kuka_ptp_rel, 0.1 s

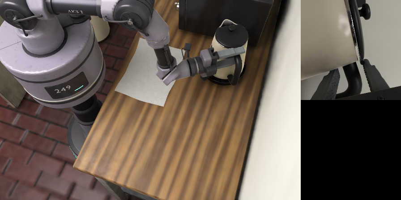R joints -54 79 91 125 97 -116, 336 606 192, 19 98 0, -1 0 100, 46. Torso joints 327. Camera 814 102 1100, -45 14 -88, 42 90 -7

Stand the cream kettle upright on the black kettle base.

PTP_REL {A1 0.39, A2 -0.19, A3 1.00, A4 -0.78, A5 1.00, A6 -0.74}
